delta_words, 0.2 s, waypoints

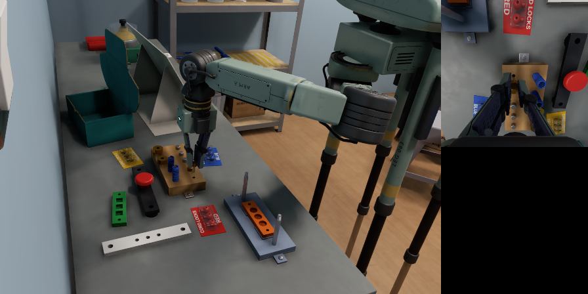R -30 524 808, -1 100 0, -93 -1 -37, 11. Base. Camera 611, 4 51 86, 100 -7 0

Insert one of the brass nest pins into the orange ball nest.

R right 12 up 37 near 14 tipnear 2 cw 1 tipleft 5 close 11 B500500500
